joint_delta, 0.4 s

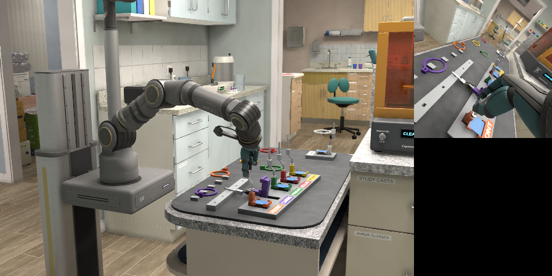R joints 13 48 -4 55 38 94 -102, 534 -31 123, -16 2 -99, 9 100 0, 3, tips 12 27 105, 13 49 105, 6 37 56. Torso joints 476. Base. Camera 970 -1258 481, -41 89 -19, 91 41 -1

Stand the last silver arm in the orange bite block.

R500502501510499489493497t500505498i501495499m500500499 B500500500
